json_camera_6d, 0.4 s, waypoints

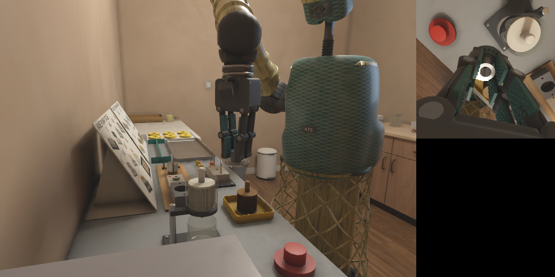R 61 23 561, 1 98 20, -76 -13 63, 20. Base. Camera 365, 0 -98 -21
{"arm": {"position": [0.061, 0.023, 0.561], "rotation": [-0.646, 0.160, -0.747, -0.764, -0.128, 0.633], "gripper": 0.020}, "base": [0.000, 0.000, 0.000]}

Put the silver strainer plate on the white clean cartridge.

{"arm": {"position": [-0.011, 0.019, 0.553], "rotation": [-0.643, 0.162, -0.749, -0.766, -0.130, 0.629], "gripper": 0.000}, "base": [0.000, 0.000, 0.000]}
